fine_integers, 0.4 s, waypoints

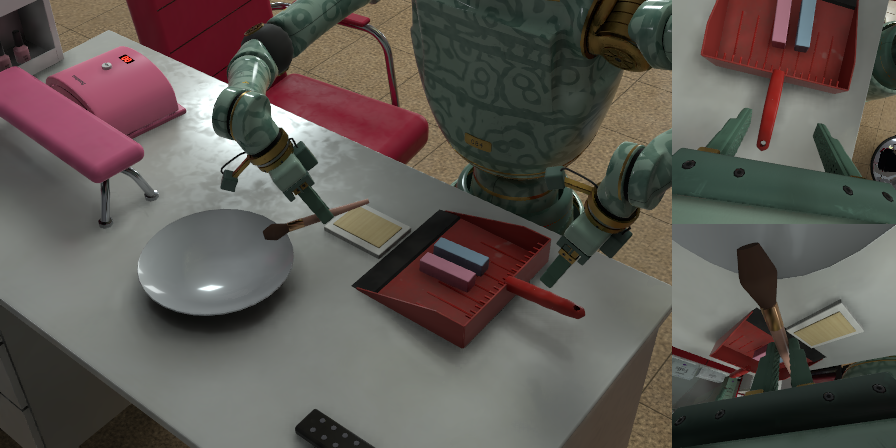R 579 -20 893, -28 46 -84, -55 -80 -25, 13. L 460 343 904, 1 -38 -93, -100 0 -1, 77. Camera 1421 767 1849, -57 -51 -65, -64 76 -4
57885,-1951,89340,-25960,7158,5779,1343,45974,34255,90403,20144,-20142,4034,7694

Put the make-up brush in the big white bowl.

65490,-7610,88933,-24554,10081,3110,30,42296,33843,94173,20125,-20074,3984,8124
